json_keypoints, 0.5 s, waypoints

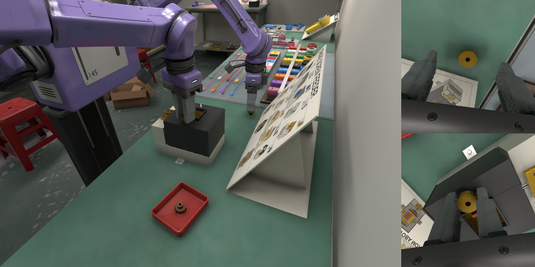R 465 -86 935, 0 0 -100, -93 37 0, 24. L 568 222 833, 0 0 -100, -17 98 0, 76. Base. Camera 729 -513 1244, -37 71 -60, 90 43 -5
{"right": {"points": [464.3, -86.3, 1055.3, 485.1, -94.4, 935.3, 444.3, -77.9, 935.2]}, "left": {"points": [567.0, 222.1, 953.0, 559.2, 269.6, 833.0, 575.8, 174.9, 833.0]}, "base": [0.0, 0.0, 0.000]}

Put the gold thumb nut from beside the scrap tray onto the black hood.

{"right": {"points": [464.2, -85.0, 1054.1, 462.6, -95.0, 934.1, 466.3, -75.4, 934.1]}, "left": {"points": [567.3, 222.4, 952.7, 559.6, 269.8, 832.7, 576.2, 175.1, 832.7]}}
